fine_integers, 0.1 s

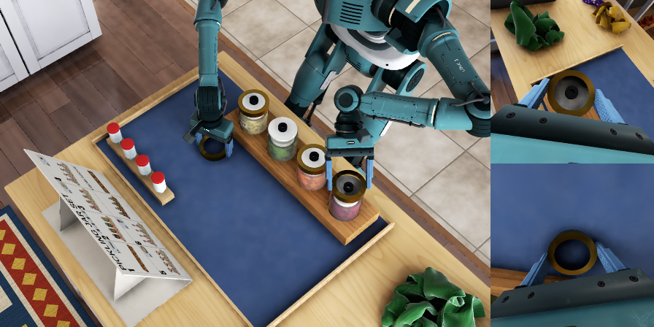R 554 -11 24, 0 0 -100, 39 -92 0, 84. L 431 374 161, 45 55 -71, 78 -63 0, 84. Base. Camera 1124 849 1497, -34 -43 -84, -76 65 -2
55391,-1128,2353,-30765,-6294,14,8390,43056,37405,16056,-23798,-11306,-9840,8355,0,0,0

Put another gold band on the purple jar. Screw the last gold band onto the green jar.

55393,-1129,2348,-30772,-6290,9,7162,43057,37430,15350,-23808,-11303,-9843,7164,4,0,0
